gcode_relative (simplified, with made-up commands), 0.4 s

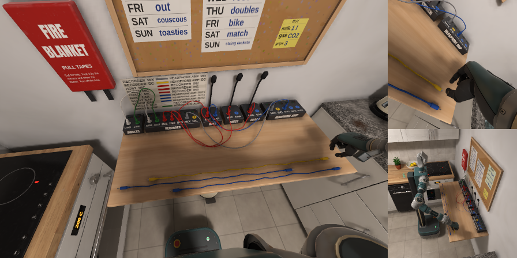R 351 -652 993, 1 -18 -98, 100 1 1, 6, tips 16 32 124, 15 62 126, 6 44 74, -10 41 65, -22 39 59. Base. Head -7 52. Camera 126 -17 1528, 62 -7 -78, -12 -99 0

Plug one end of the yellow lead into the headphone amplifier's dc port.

G91 G1 X0.3 Y0.8 Z-5.0 A0.0 B0.0 C0.0 S6.5
